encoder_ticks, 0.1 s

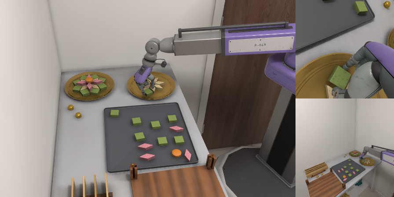R joints 40 80 187 12 -68 -46, 591 -402 853, -34 -1 -94, 94 5 -34, 21, tips 15 20 122, 15 76 123, 7 34 83, -8 32 78, -18 32 69. Torso joints 696. Camera 1209 662 1753, -40 -68 -61, -87 49 2
2499,2957,187,2189,1275,1524,21,15,20,122,15,76,123,7,34,83,-8,32,78,-18,32,69,696

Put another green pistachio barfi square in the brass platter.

2501,2957,185,2191,1274,1520,20,15,19,122,15,76,123,6,35,85,-8,32,77,-18,32,71,696
